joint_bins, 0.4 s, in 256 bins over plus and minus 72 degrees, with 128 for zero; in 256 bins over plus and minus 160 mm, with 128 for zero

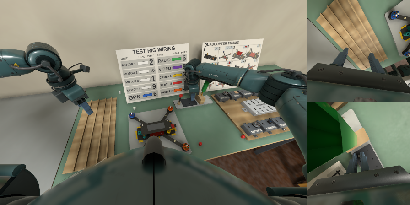R joints 82 29 -96 70 -103 90 -42, 556 -239 28, -3 -26 -96, -99 10 0, 11. L joints 119 67 -117 122 -82 84 16, 377 286 149, 1 0 -100, -58 -81 -1, 62. Torso joints 372. Base. Head 0 48. Camera 108 0 478, 67 0 -74, 0 -100 0

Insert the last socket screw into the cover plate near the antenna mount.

128 128 128 128 128 129 128 0 128 128 128 128 128 128 128 143 128 128 128 128 128 128
